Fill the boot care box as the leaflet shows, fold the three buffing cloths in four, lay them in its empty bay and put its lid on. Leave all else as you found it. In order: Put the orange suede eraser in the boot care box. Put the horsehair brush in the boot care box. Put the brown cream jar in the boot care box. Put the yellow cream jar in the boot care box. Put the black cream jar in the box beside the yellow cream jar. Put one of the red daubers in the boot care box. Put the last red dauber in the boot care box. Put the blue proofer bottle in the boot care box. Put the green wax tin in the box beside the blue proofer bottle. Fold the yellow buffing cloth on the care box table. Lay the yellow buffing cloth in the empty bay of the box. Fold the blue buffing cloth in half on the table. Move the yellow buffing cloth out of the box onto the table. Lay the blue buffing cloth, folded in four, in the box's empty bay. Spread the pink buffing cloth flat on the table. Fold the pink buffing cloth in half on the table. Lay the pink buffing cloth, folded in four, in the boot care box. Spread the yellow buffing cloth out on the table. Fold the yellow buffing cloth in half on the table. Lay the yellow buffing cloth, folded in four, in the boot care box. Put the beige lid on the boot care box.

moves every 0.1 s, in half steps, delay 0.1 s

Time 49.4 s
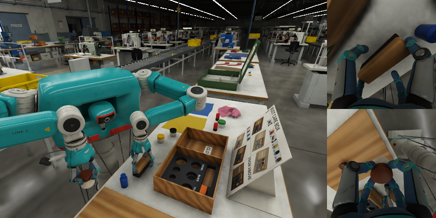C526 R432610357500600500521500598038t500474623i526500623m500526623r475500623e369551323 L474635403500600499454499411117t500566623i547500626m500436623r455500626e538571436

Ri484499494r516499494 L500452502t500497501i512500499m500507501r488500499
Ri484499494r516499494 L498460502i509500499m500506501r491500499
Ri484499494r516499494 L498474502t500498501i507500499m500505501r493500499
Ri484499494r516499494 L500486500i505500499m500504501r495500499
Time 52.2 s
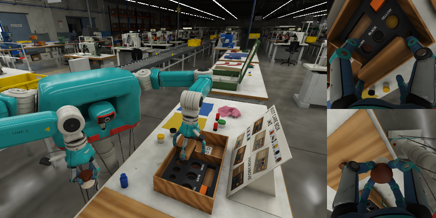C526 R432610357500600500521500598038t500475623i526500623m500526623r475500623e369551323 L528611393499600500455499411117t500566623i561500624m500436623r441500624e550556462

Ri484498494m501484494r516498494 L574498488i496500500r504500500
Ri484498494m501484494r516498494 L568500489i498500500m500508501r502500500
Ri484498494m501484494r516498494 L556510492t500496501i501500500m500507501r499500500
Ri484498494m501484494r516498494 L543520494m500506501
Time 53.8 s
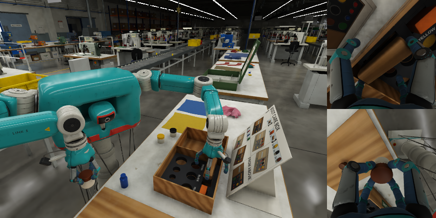C526 R432610357500600500521500598038t500475623i526500623m500526623r475500623e369551323 L549633389500600499455499411117t500566623i561500624m500436622r442500624e550567461

Ri484498494m501484494r516498494 Li498500500r502500500
Ri484498494m501484494r516498494 Lt500496501i501500500m500507502r500500499
Ri484498494m501484494r516498494 Lm500506502r499500500
Ri484498494m501484494r516498494 Lm500506501r498500500
Ri484498494m501484494r516498494 L500498502t500497501i501500500m500505501r498500500
Ri484498494m501484494r516498494 L500502502i501500500
Ri484498494m501484494r516498494 L498504502
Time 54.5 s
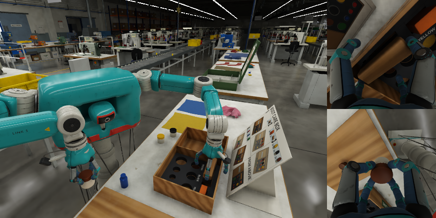C526 R432610357500600500521500598038t500475623i526500623m500526623r475500623e369551323 L548633389500600499455499411117t500566623i561500624m500436623r442500624e550567461

Ri484498494m501484494r516498494 L498504502r499500500
Ri484498494m501484494r516498494 L500504502
Ri484498494m501483494r516498494 L500506502
Ri484498494m501483494r516498494 Lt500495501i498500500m500508501r502500500
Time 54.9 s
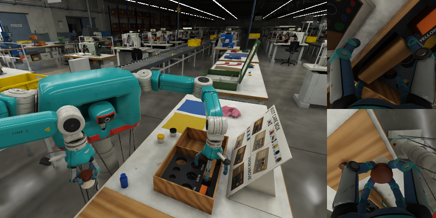C526 R432610357500600500521500598038t500475623i526500623m500526623r475500623e369551323 L548635389500600499455499411117t500567623i561500624m500436623r441500624e550568461

Ri484498494m501483494r516498494 L500498502t500494501i497500500m500509501r504500500
Ri484498493m501484493r516498494 Li497500500
Ri484498493m501483493r516498494 Lt500495501i499500500r502500500
Ri484498493m501483493r516498494 Lt500496501i501500500m500507501r499500500
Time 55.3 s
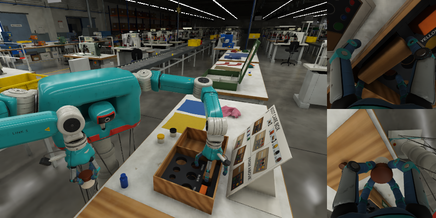C526 R432610357500600500521500598038t500475623i526500623m500526623r474500623e369551323 L549636389500600499455499411117t500566623i559500624m500436622r444500624e550568461

Ri484498494m501484494r516498494 L498498502i502500500r498500500
Ri484498494m501484494r516498494 L498500502t500497501m500506502r497500500
Ri484498494m501484494r516498494 L498504502i502500500
Ri484498494m501484494r516498494 L500504502m500505501
Ri484498494m501484494r516498494 L500504502
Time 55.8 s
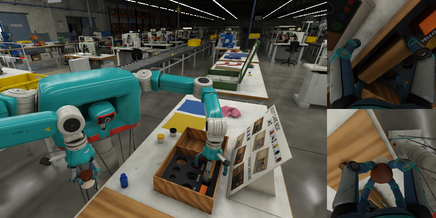C526 R432610357500600500521500598038t500475623i526500623m500526623r475500623e369551323 L548637389500600499455499411117t500567623i561500624m500436623r442500624e550568461

Ri484498494m501484494r516498494 L498504502
Ri484498494m501484494r516498494
Ri484498494m501484494r516498494 Lm500506501
Ri484498494m501483494r516498494 Lt500495501i499500500m500508501r501500500
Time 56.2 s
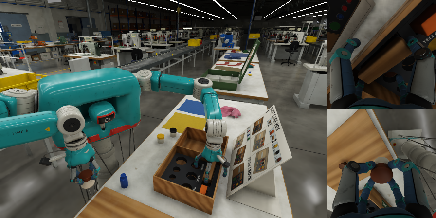C526 R432610357500600500521500598038t500475623i526500623m500526623r475500623e369551323 L548638389500600499455499411117t500567623i561500624m500436623r441500624e550569461

Ri484498494m501483494r516498494 Li498500500r502500500
Ri484498494m501483493r516498494
Ri484498494m501483493r516498494 L500498500i499500500r501500500
Ri484498494m501483493r516498494 L500502500t500496501i501500500m500507502r499500500
Ri484498494m501483493r516498494 L500504502m500506502
Ri484498494m501483493r516498494 L500506502t500497500m500506501
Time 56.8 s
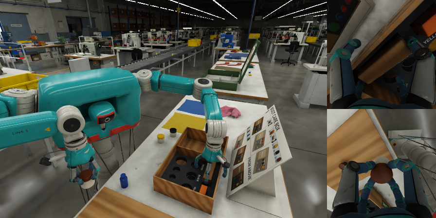C526 R432610357500600500521500598038t500475623i526500623m500526623r475500623e369551323 L548639389500600499455499411117t500566623i560500624m500436623r442500624e550569461

Ri484498494m501483493r516498494 L498506500i501500500r499500500
Ri484498494m501483493r516498494 L498504500m500505501
Ri484498494m501483493r516498494 L498502502t500498501m500502501
Ri484498494m501483493r516498494 L498500502t500500501i499500500m500499500r501500500
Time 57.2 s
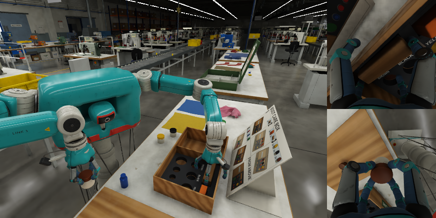C526 R432610357500600500521500598038t500475623i526500623m500526623r475500623e369551323 L548641389500600499455499411118t500567622i561500624m500436623r442500624e550570460

Ri484498494m501483493r516498494 Lt500501500i501500500m500498500r499500500
Ri484498494m501483493r516498494 Lt500503500i503500500m500497500r497500500
Ri484498494m501483493r516498494 Lt500504500i505500500m500496500r495500500
Ri484498494m501483493r516498494 Lt500503500m500498500r493500500
Ri484498494m501483493r516498494 Lt500499500i503500499r494500499
Ri484498494m501483493r516498494 Lt500499500
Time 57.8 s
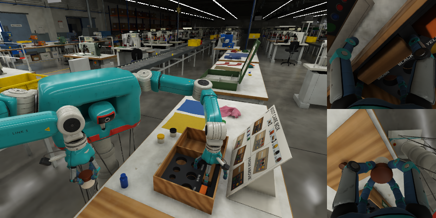C526 R432610357500600500521500598038t500475623i526500623m500526623r475500623e369551323 L548641389500600499455499411126t500571623i565500624m500431623r437500624e550570460

Ri484498494m501483493r516498494 Li501500500r498500500
Ri484498494m501483493r516498494 Lt500499500i501500500r498500500
Ri484498494m501483493r516498494 Li501500500
Ri484498494m501483493r516498494 Li501500500
Ri484498494m501483493r516498494 Lm500501501
Ri484498494m501483493r515498494
Ri484498494m501483493r515498494
Ri484498494m501483493r516498494
Ri484498494m501483493r516498494
Ri484498494m501483493r515498494 L500492500
Ri484498494m501483493r515498494 L500486500
